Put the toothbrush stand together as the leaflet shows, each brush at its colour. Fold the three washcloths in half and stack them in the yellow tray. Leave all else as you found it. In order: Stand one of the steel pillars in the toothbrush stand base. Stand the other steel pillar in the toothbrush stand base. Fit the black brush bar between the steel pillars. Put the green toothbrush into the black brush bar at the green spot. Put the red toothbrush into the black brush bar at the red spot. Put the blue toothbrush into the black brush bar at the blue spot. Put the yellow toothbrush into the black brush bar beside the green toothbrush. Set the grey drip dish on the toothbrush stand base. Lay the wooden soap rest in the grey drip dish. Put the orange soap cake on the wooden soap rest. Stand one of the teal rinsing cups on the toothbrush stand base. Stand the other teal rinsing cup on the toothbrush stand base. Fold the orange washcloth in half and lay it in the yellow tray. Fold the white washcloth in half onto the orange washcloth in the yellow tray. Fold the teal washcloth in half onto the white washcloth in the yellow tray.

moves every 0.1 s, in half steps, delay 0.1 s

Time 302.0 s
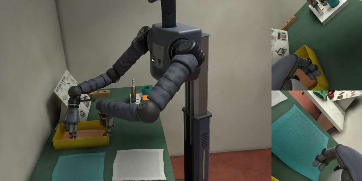C523 R407700590486599500501500400050t515514625i524579625m506579625r490540566l479539560e456653679 L455699591495600500501500400050t515485624i523421625m506420626r490460566l479460559e509633508

R582506443499502494500 L580510439500504497500
R581510445500502493500 L580510439
R578510445500502493500 L579510444500502497500
R577510447501502496500 L579510444500502497500e573478456
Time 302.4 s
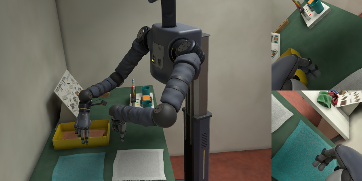C523 R423701579490599500500500400050t515514625i524579625m506579625r490540566l479539560e460657675 L471701579496600500499500400050t515485624i523421625m506420626r490460566l479460559e521632499

R578508445501502496500 L579510441500502497500e573472459
R577510447499502494500 L577510444500502497500
R567514457499502494500 L568516455500502497500
R558522470501502496500 L558522467500502497500
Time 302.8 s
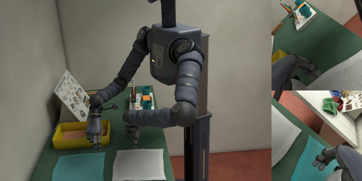C523 R442704566494600500498500400050t515514625i524579625m506579625r490540566l479539560e467663665 L490704565498600500498500400050t515485624i523421625m506420626r490460566l479460559e541626489

R551526477502502497500 L550526474
R548526478 L549526476497502498500
R549526476501502496500 L551524473497502498500
R552526475 L551524473498502499500
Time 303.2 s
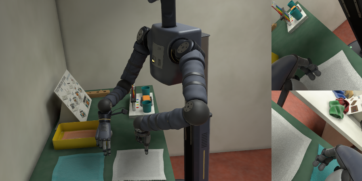C523 R453709561497600502497501400050t515514625i524579625m506579625r490540566l479539560e473666661 L502709560499600499496499400050t515485624i523421625m506420626r490460566l479460559e550624487

R553524474502502497500 L553526474498502499500
R548522478 L547524475
R529514486500500497500 L529514484498500499500
R510506497 L509506494
